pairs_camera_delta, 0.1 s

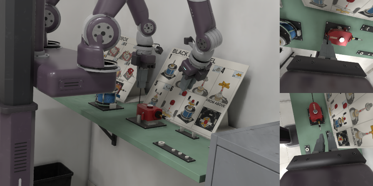R 160 -26 1499, -23 62 75, 83 -27 48, 16. L 4 -33 1685, -9 97 24, 59 25 -77, 2. Base. Camera 511, 8 -97 -24

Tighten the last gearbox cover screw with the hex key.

R: position x=+0 y=+0 z=+0 | L: position x=+0 y=-3 z=+0 rotation rx=+0.6 ry=-7.0 rz=-1.7 grip=-2 | base forward=+0 left=+0 turn_left=+0.0
